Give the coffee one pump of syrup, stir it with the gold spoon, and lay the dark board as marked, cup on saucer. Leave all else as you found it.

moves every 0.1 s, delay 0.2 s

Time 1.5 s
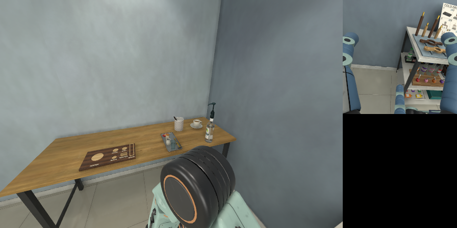C522 R550636313597510524520533408142t500418647i571541647m429541647e512548286 E491522

hold
R500495500
R500486500
R500475500
R500464500
R500458500
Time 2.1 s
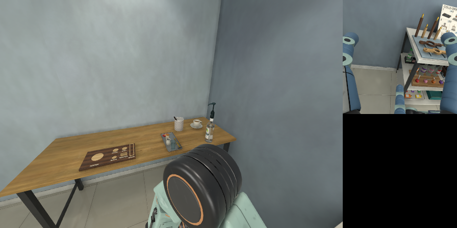C522 R550632313597510524520533408142t500418647i571541647m429541647e514546284 E491522

R500456500
R500466500
R500482500
R500492501
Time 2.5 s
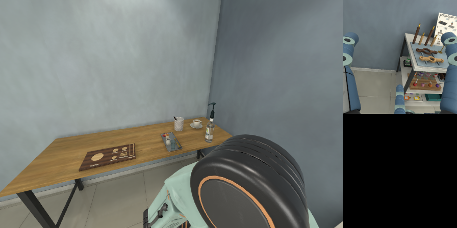C522 R550615313596510524520533408142t500418647i571541647m429541647e523534275 E491522

hold
R500500500
hold
hold
B502500500
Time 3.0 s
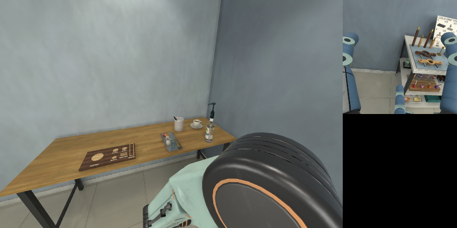C522 R550611313597510524520533408142t500418647i571541647m429541647e526531272 E491522

B507500501
B514500502
B522499503
B529499505
